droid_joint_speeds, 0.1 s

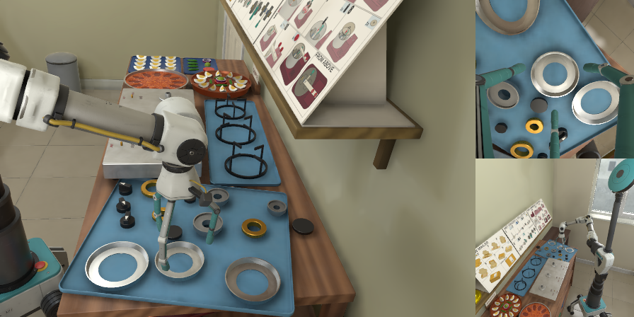R joints 53 120 -76 96 -72 67 5, 240 -662 61, 0 0 -100, -87 49 0, 117, tips 0 -65 200, 56 32 200, -56 32 200. Torso joints 306. Base. Camera -122 -1160 665, 61 59 -53, 72 -69 8

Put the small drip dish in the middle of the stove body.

[-0.02, -0.10, -0.19, -0.06, -0.02, -0.21, -0.02, 0.33, 0.000, 0.000, 0.000, 0.000, 0.000, 0.000, 0.000, 0.000, 0.000, 0.000, 0.000, 0.000, 0.00]
